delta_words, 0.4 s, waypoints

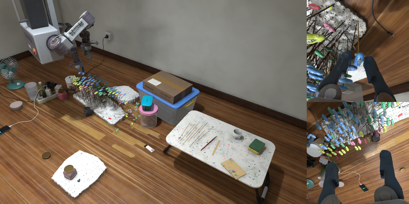R -518 813 1709, 0 100 0, 64 0 -77, 72. L -667 1097 1932, 28 96 -7, 36 -3 93, 22. Base. Camera 1306, 1 60 80, 100 -2 0

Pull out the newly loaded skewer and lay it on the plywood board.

R right 0 L left 7 down 3 away 3 tipnear 13 cw 1 tipright 25
